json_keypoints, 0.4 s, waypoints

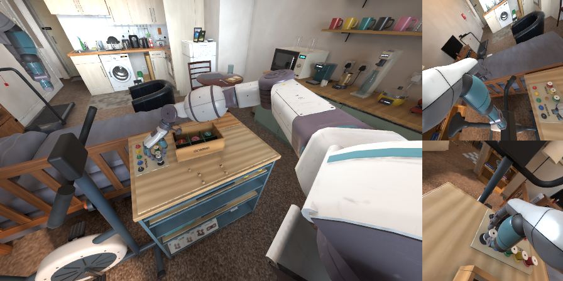R 742 -252 73, 3 -1 -100, 38 93 1, 19, tips 21 38 153, 33 77 154, 9 77 155. L 831 -41 491, 0 0 -100, -100 0 0, 119, tips 22 14 152, 30 -130 154, 6 -130 154. Camera 180 -62 619, 52 -56 -64, -73 -68 0
{"right": {"points": [738.2, -251.6, 192.8, 734.6, -270.2, 72.8, 749.3, -234.3, 73.0], "thumb": [21.0, 37.7, 152.9], "index": [33.3, 76.8, 154.4], "middle": [9.5, 77.1, 154.9]}, "left": {"points": [831.0, -41.0, 611.0, 761.9, -41.2, 490.8, 900.9, -40.9, 491.3], "thumb": [21.5, 13.5, 151.9], "index": [29.9, -129.6, 153.6], "middle": [5.8, -130.1, 154.5]}}

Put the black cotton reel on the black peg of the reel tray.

{"right": {"points": [737.5, -251.9, 182.2, 736.8, -263.5, 62.2, 745.8, -241.5, 62.4], "thumb": [22.6, 46.6, 150.9], "index": [32.7, 72.8, 153.5], "middle": [9.4, 73.8, 153.9]}, "left": {"points": [830.7, -41.3, 611.3, 761.7, -41.4, 491.0, 900.7, -41.2, 491.5]}}
